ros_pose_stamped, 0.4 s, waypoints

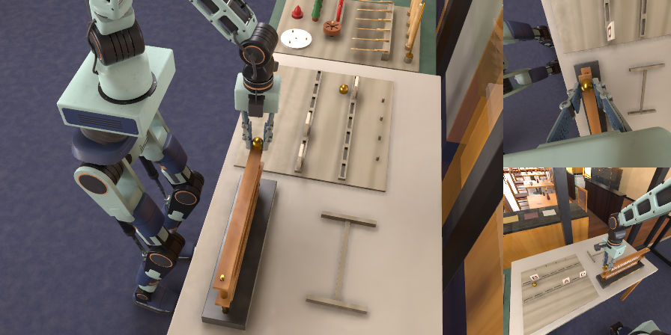R 395 -104 208, 0 -1 -100, 100 10 0, 27. Base. Camera 565 -934 1145, -14 62 -77, 98 22 0
pose: {position: {x: 0.3954, y: -0.1044, z: 0.2084}, orientation: {x: 0.672, y: 0.741, z: -0.002, w: 0.003}}
gripper: {position: 0.0272}
base: {forward: 0.0000, left: 0.0000, turn_left: 0.000}

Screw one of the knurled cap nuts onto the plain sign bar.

pose: {position: {x: 0.3934, y: -0.1045, z: 0.2083}, orientation: {x: 0.922, y: 0.388, z: -0.001, w: 0.003}}
gripper: {position: 0.0014}
base: {forward: 0.0000, left: -0.0001, turn_left: 0.000}
